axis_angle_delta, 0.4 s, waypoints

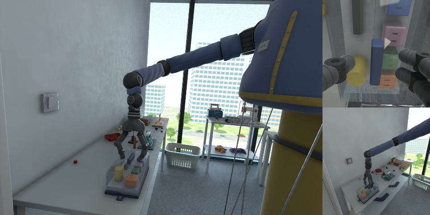R 714 -108 121, 2 18 -98, -97 26 3, 60, tips 0 -42 176, 15 41 178, -15 40 178. Base. Camera 700 582 464, -16 -98 -15, -99 15 7

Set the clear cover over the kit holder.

position: 0.1 -0.1 2.3; gripper: 6.0; thumb: 0.0 0.1 0.0; index: 0.0 0.0 0.0; middle: 0.0 0.0 0.0
base: 0.0 0.0 0.0
